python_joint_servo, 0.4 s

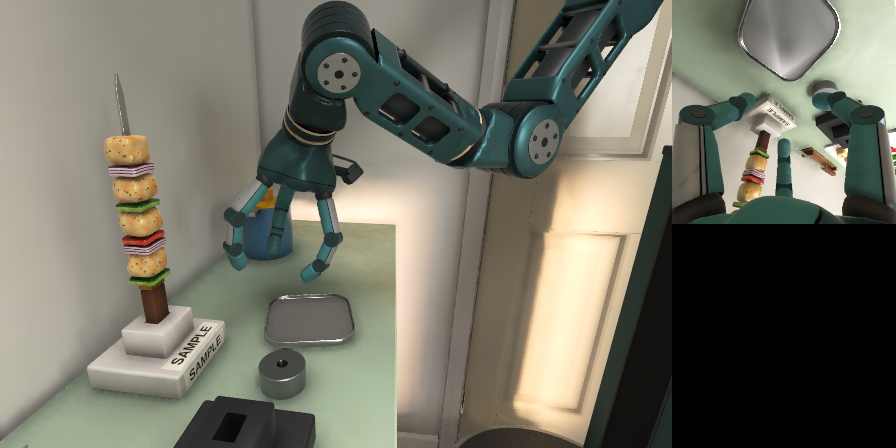R joints -37 33 84 -43 -107 -86, 535 248 121, 25 13 -96, -38 92 3, 76, tips 0 -46 153, 40 23 152, -40 23 153. Torso joints 710. Camera 381 635 294, 18 -93 -30, -98 -19 0
arm.servo_j([-0.652, 0.577, 1.461, -0.757, -1.870, -1.497])
arm.gripper.move(0.076)
arm.move_thumb(0.000, -0.046, 0.153)
arm.move_index(0.040, 0.023, 0.152)
arm.move_middle(-0.040, 0.023, 0.153)
torso.move(0.710)

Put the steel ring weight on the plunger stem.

arm.servo_j([-0.767, 0.664, 1.192, -0.704, -1.862, -1.322])
arm.move_index(0.040, 0.023, 0.153)
